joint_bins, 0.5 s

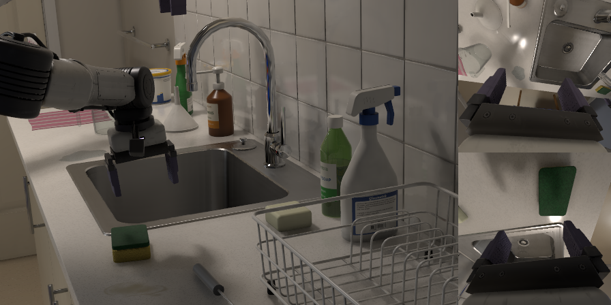R joints 72 82 -92 135 -110 74 -33, 341 -358 1026, 8 2 -100, -100 4 -8, 94. L joints 109 40 -97 84 104 -97 44, 584 251 1276, 0 0 -100, 0 -100 0, 94. Torso joints 606. Base. Camera 62 -1651 1432, 31 91 -27, 94 -34 -6

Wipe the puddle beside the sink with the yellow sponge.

113 147 119 129 122 118 137 255 128 128 128 128 128 128 128 255 128 128 128 128
